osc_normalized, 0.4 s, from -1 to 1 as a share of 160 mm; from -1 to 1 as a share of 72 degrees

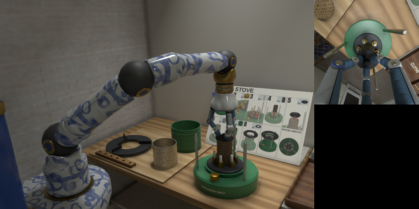R 396 -429 190, -1 2 -100, 10 -99 -2, 24, tips 0 -19 146, 17 10 146, -18 10 146. Base. Camera -467 -661 559, 84 48 -27, 48 -88 -7

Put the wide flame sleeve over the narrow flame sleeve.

[0.016, 0.178, 0.180, 0.000, 0.000, 0.000, 0.61, 0.000, -0.010, 0.000, 0.000, 0.000, 0.000, 0.000, 0.000, 0.000, 0.000, 0.000, 0.000]
